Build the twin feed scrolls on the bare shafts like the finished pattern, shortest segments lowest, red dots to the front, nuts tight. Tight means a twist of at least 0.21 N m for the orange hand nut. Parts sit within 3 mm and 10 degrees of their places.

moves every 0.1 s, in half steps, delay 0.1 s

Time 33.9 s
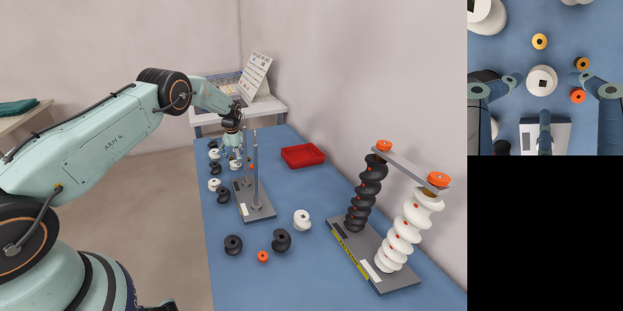C534 R489642452503599514597500474070t500457647i537521646m463522646e452538375

R498522501500494500500
R498532501500494500500
R500536500t500505500i496498500m504498500
R502530499
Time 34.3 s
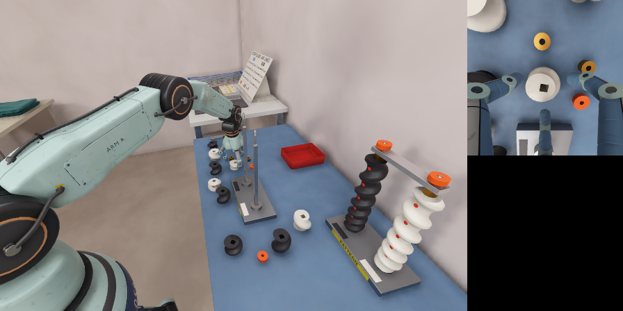C534 R489648452503599514598500478069t500458647i537521646m463521646e452543376

R502524499t500505500
Rt500505500i496498500m504498500
R500504500t500505500i496498500m504498500
Rt500505500i496498500
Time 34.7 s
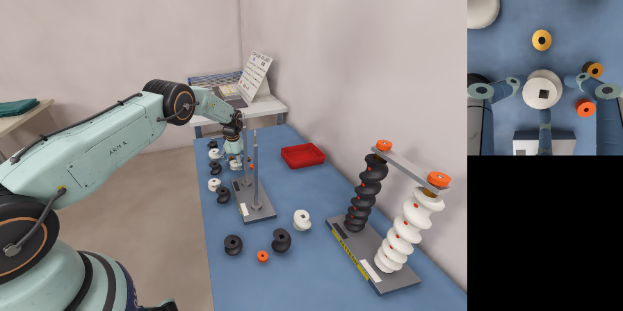C534 R489651452503599514598500478058t500465647i532519646m468519646e452545376

Rt500505500i496498500m504498500
Rt500505500i496498500m503498500
Rt500505500i496498500m503498500
Rt500505500i496498500m503498500
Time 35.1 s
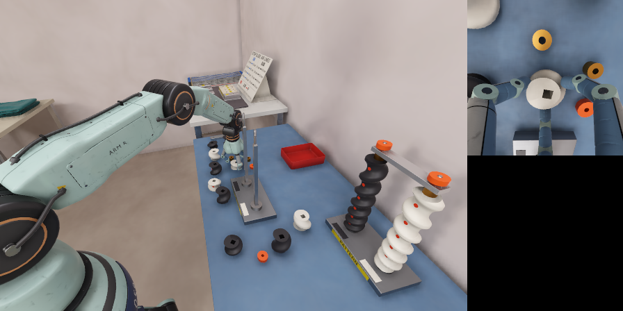C534 R489651452503599514598500478048t500470647i528516646m471517646e452545376

Rt500505500i496498500m504498500
Rt500502500i498499500m502499500
R500502500t500505498i493495498m507496498
Rt500508496i488493495m511493496
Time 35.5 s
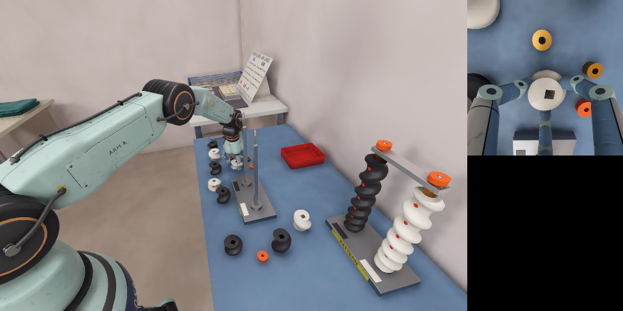C534 R489651452503599514598500478043t500474647i526515647m473516646e452545376

Rt500509496i486492494m513492495
R500498500t500510497i487492495m511493496
R500486500i488492495m510495496
R499472498
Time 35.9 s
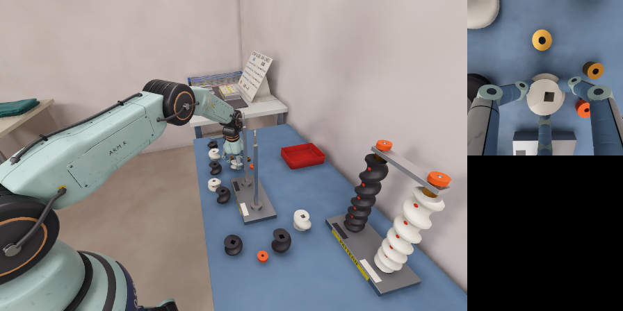C534 R489650452503599514598500478036t500477645i523514646m477513645e452544376

R494454490t500507497i491493496m508496497
R488436479502498499500t500505498i493493497m506497498
R482418464502498496500t500506498i492493497m507497498
R476408451502498496500
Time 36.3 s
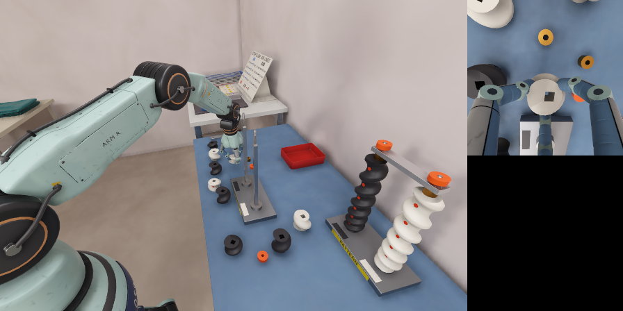C534 R487637448504599515598499479036t500477645i523514646m477514645e451528372

R477404441503498498500t500507498i490492496m508496498
R479404433503498498500t500508497i488491495m509495497
R484404428503498498500i488491494m510494496
R488406428503498498500
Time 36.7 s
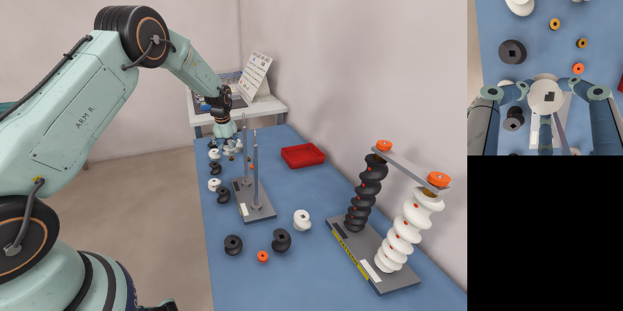C534 R483616434507598519598497480036t500477646i523514646m477514646e446502359

R493406425503498498500
R497408423503498498500
R500408421503498498500
R505412421502498496500
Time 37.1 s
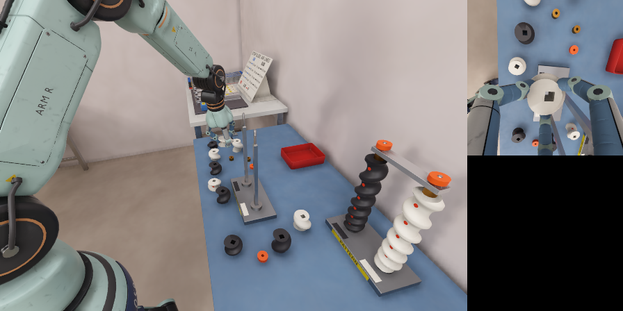C534 R482596418509597523598495482035t500477646i523514646m477514645e440484342

R509412421502498496500
R514412420503500498500
R518416420503500498500
R524418419502498496500
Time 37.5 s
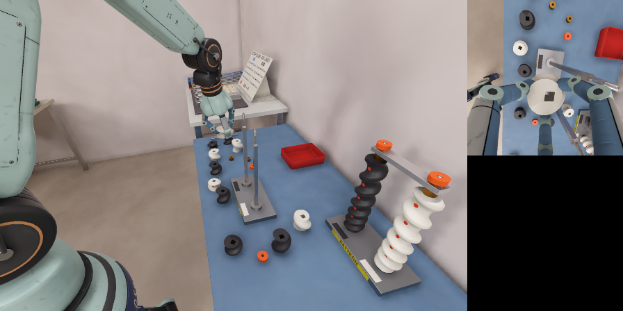C534 R484577401511596527598493482035t500477646i523514646m477514645e432472323

R531422419502498496500
R541428420502498499500
R559438426502498499500
R572454437
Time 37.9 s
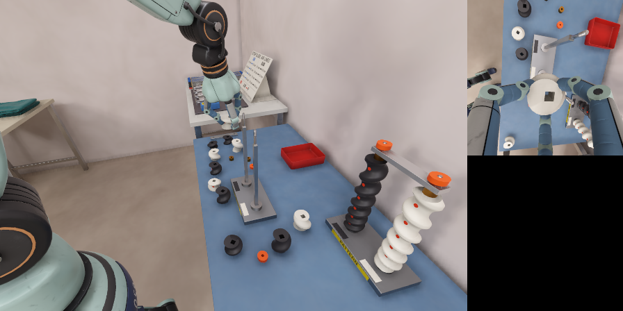C534 R493561384513595530598492484035t500477646i523514646m477514645e426467310

R583478456
R585502476
R572518493
R553522504i488490494m510495496
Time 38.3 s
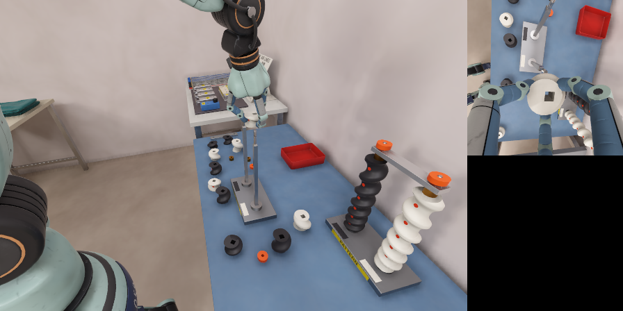C534 R510560377512595530598492484035t500477646i523514646m477514645e433470313

R526514505
R508504502
hold
hold
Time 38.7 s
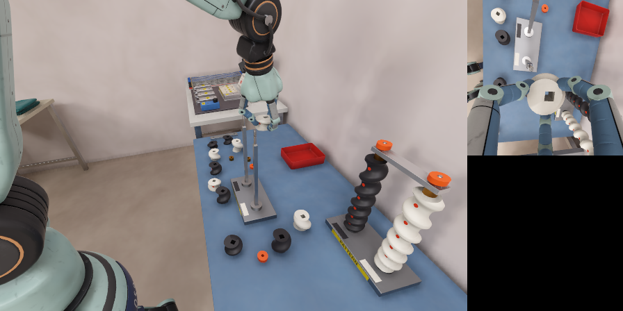C534 R514562377513595529598492484035t500477646i523513646m477514645e436471315

R492502507504500500500
R484504512507500500500
R473508518509500504500
R471510522512500505500
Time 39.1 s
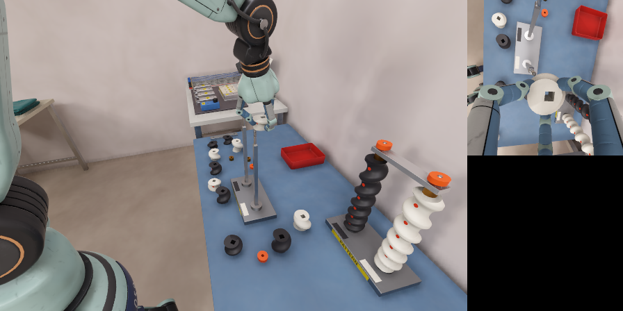C534 R510563380512593534598493484035t500477646i523513646m477514645e435471314

R477514520509500504500
R485516514505498501500
R494522506t500505498i492492496m505498498
R498526501
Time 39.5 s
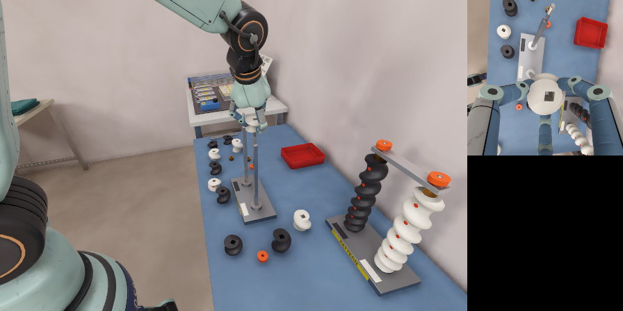C534 R507567383511592538599495484036t500477646i523513646m477514645e435471314

R499534498
R499542498
R500546500
R500544500
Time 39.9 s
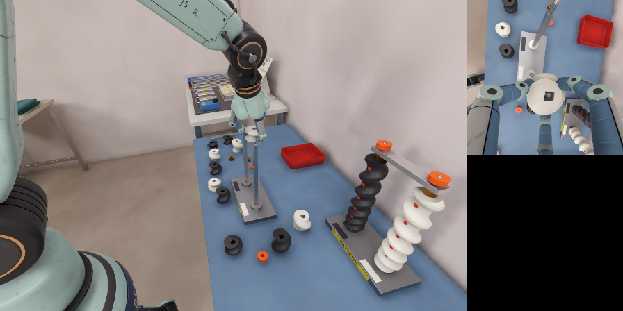C534 R507575383510592538599495484036t500477646i524513646m477514645e438472317

R502538499
R502532499
R504526500
R506520499t500504499i493495497m504498499
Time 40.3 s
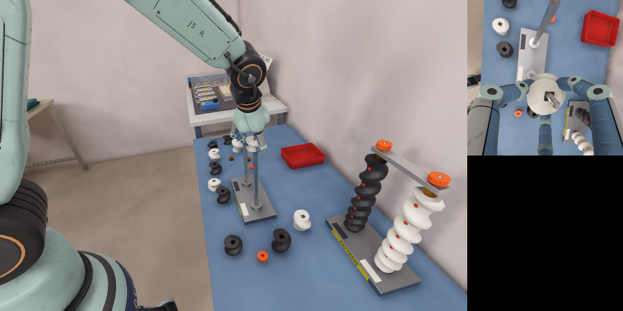C534 R507583383510592538599496484036t500476646i524513646m477514645e441474319

R511516498t500502500i498498500m501500500
R512514497t500499500i501501500m499501500
R515512498t500498499i503503500m497503500
R515510498t500498499i505504500m495504500
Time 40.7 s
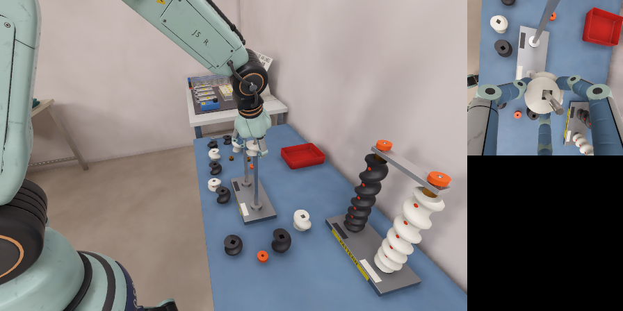C534 R509586383510592538599496484041t500470647i524513646m476514645e444475320

R513508499498500497500t500492499i509506500m491505500
R511508498493502492500t500492500m493504501
R504504500487504486500t500494499m495503501
R498500501482504481500t500497500
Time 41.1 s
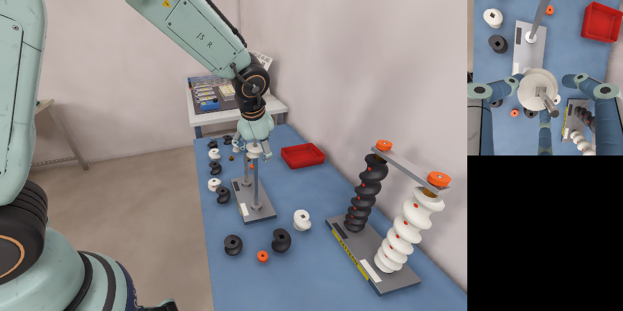C534 R510588382516593533598490483061t500459646i533518646m468519646e443476321

R495496503477504476500i501501501
R494494506476506475500t500501500m499500500
R492496507475506473500t500502500
R494496506475506473500t500503500
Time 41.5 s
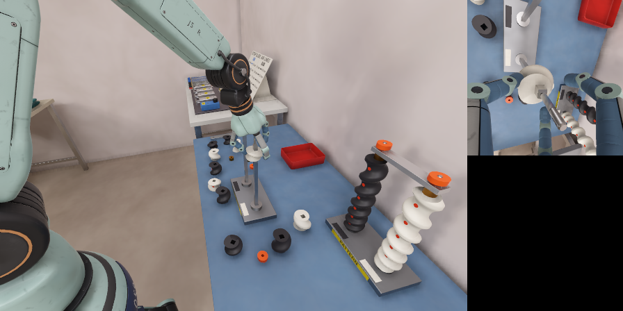C534 R509587383533593516594469483063t500459646i534519647m467519646e439475324

R494496506475506473500t500503500
R494498506477506472500
R496510505479506475500t500502500
R496526505482504481500
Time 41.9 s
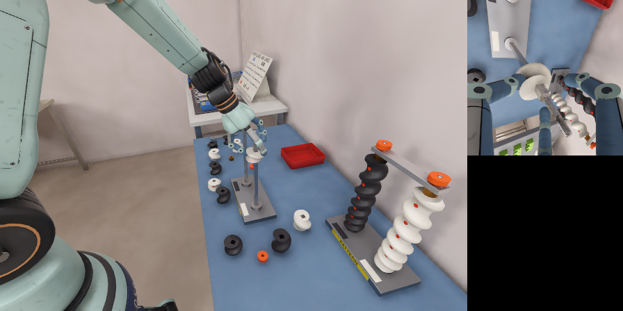C534 R508587383550586498586450487062t500461646i534519647m467519646e438476330

R498552504488502488500
R498574501496502493500
R500586500
R500592500
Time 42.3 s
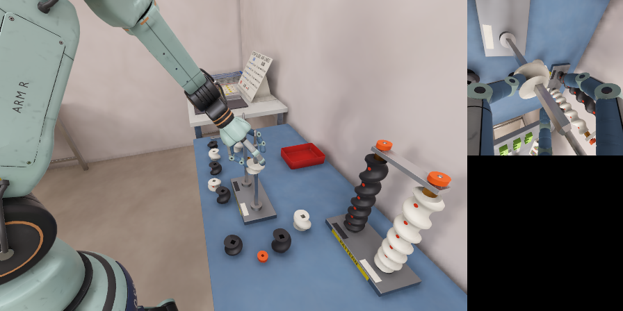C534 R508602383556583492582444488062t500461647i534519647m467519646e442483339

R500594500
R500594500
R500592500
R502590499t500502500
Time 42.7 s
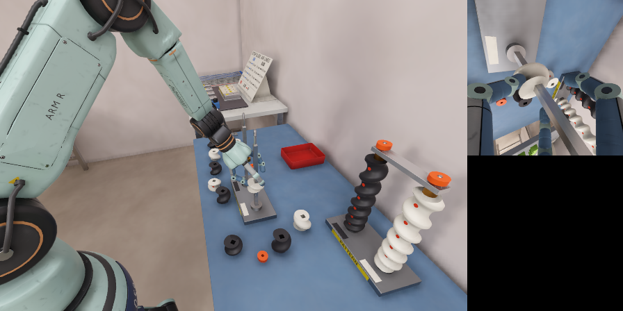C534 R508623383556583492582444488062t500461647i534519647m467519646e450495350

R500576500
R499558498
R499538498
R502522499
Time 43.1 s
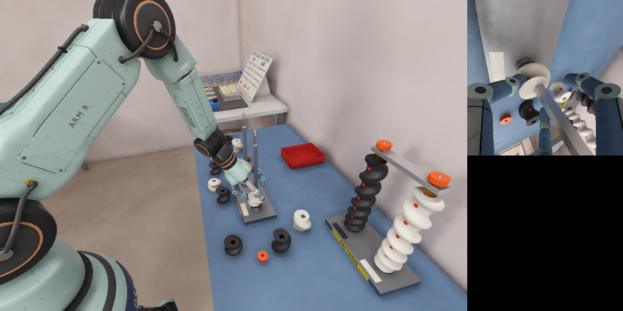C534 R508636383556583492582444488061t500462647i534519647m467519646e454504356

Rt500501500
R500502500
hold
hold
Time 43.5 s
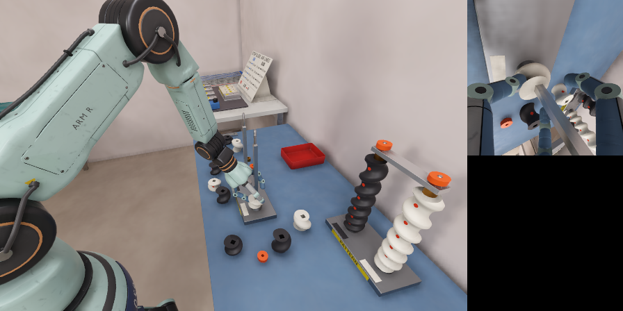C534 R508637383556583492582444488061t500462647i534519647m467519646e454505356

hold
R497498499t500494500i504503500m495503500
R494498501t500493500
R492496502t500493500
R491496501t500498500
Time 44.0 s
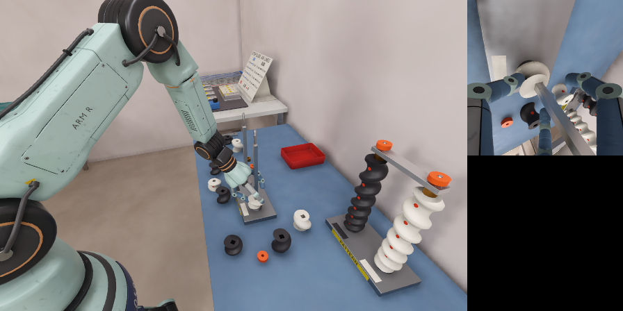C534 R507637383556583492582444488070t500456647i536521647m463521646e454505356

R491496501
R494498501t500501500
R497498502
hold
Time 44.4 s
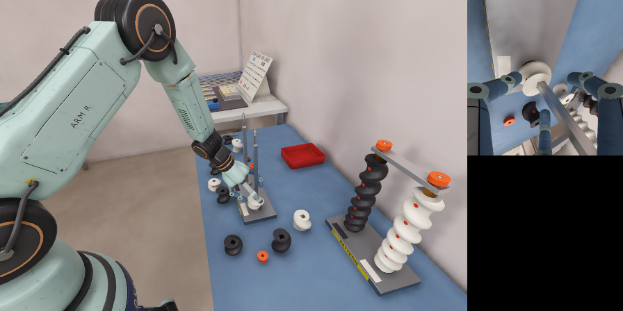C534 R506636383556583492582444488072t500456647i537522647m462522646e453504356

hold
hold
R489484502
R477468504
R465450504
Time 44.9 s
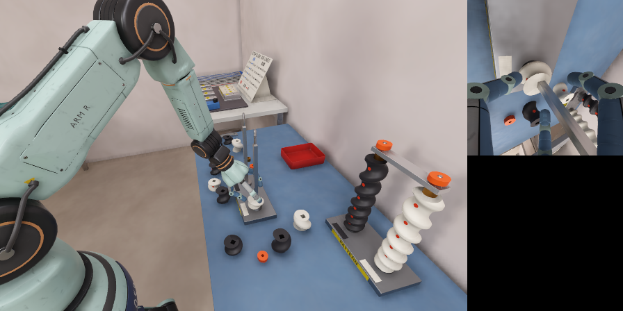C534 R504633384556583493582444488072t500456647i537522647m462522646e450501355

R456436505498500501500
R451428508495496503500
R450432510492490507500t500501500i498499500m501499500
R452448517490480515500i500499500m501500500
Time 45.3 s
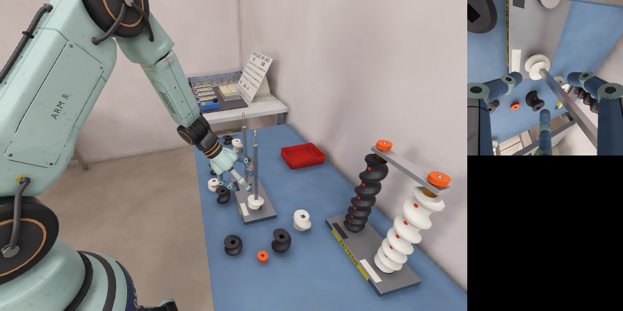C534 R494620386555583492583445491072t500456647i537522647m462522646e441490349

R453464527484470521500
R457484537481460527500
R459502545479452531500
R463516547481448532500
